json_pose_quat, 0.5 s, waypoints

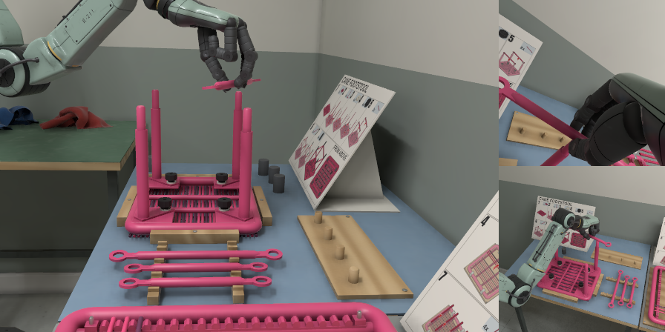R 739 -193 287, 26 -13 -96, 91 -30 28, 9, tips 19 42 149, 31 69 150, 8 70 149, -14 51 67. Base. Camera 757 -1099 372, 2 96 -27, 100 -1 3
{"arm": {"position": [0.739, -0.193, 0.287], "rotation": [0.127, 0.804, 0.576, 0.068], "gripper": 0.009, "thumb": [0.019, 0.042, 0.149], "index": [0.031, 0.069, 0.150], "middle": [0.008, 0.070, 0.149], "ring": [-0.014, 0.051, 0.067]}, "base": [0.000, 0.000, 0.000]}

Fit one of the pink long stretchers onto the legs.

{"arm": {"position": [0.772, -0.115, 0.271], "rotation": [0.111, 0.679, 0.717, 0.110], "gripper": 0.000, "thumb": [0.021, 0.055, 0.145], "index": [0.029, 0.061, 0.147], "middle": [0.007, 0.065, 0.147], "ring": [-0.013, 0.051, 0.068]}}
